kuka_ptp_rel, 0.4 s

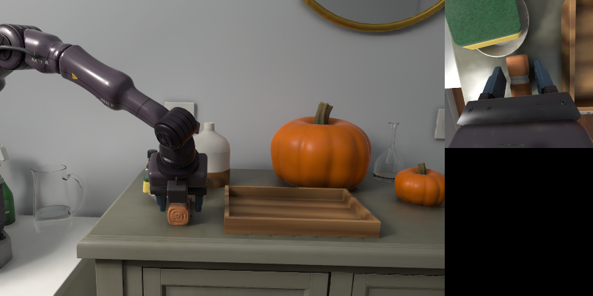R joints 21 57 4 61 29 78 59, 510 -70 33, -3 57 -82, 100 5 0, 54. Camera 588 -704 264, -1 98 -20, 100 1 2

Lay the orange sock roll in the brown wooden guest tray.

PTP_REL {A1 -0.05, A2 0.54, A3 0.03, A4 0.12, A5 0.02, A6 -0.56, A7 -0.33}
GRIP(20.9)
